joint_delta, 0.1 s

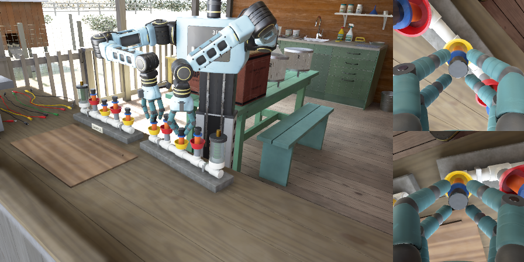R joints 75 51 -88 120 -98 85 -163, 377 -148 1027, -8 5 -100, 61 79 -1, 18, tips 19 -17 131, 19 17 131, -19 17 131, -19 -17 131. L joints 112 3 -132 84 -52 56 168, 459 3 1027, -8 -3 -100, -33 95 0, 18, tips 18 17 131, 19 -17 131, -19 -17 131, -19 17 131. Torso joints 833. Base. Camera 1413 355 1465, -88 -27 -40, -31 95 3

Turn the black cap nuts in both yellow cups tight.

R500500499500498501503498t500503500i500497500m500498500r500502500 L500500500500500500499498t500497500i500503500m500502500r500498500 B500500500
